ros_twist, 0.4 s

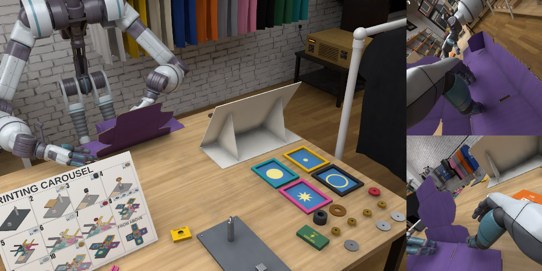R 736 -212 49, -5 91 -42, 100 6 1, 58, tips 21 19 153, 30 97 155, 6 97 154. L 652 51 23, 22 -3 -98, -7 100 -5, 68, tips 21 -14 153, 30 -102 154, 6 -102 154. Base. Camera 2092 -443 907, -74 42 -52, 52 85 -4

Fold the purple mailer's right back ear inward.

right_twist: {linear: {x: 0.109, y: 0.093, z: -0.015}, angular: {x: 0.05, y: 0.18, z: -0.09}}
right_gripper: {position: 0.058}
right_thumb: {thumb_x: 0.000, thumb_y: 0.000, thumb_z: 0.000}
right_index: {index_x: 0.000, index_y: 0.000, index_z: 0.000}
right_middle: {middle_x: 0.000, middle_y: 0.000, middle_z: 0.000}
left_twist: {linear: {x: 0.000, y: 0.000, z: 0.000}, angular: {x: 0.00, y: 0.00, z: 0.00}}
left_gripper: {position: 0.052}
left_thumb: {thumb_x: 0.000, thumb_y: 0.000, thumb_z: 0.000}
left_index: {index_x: 0.000, index_y: 0.000, index_z: 0.000}
left_middle: {middle_x: 0.000, middle_y: 0.000, middle_z: 0.000}
cmd_vel: {linear: {x: 0.000, y: 0.000}, angular: {z: 0.000}}
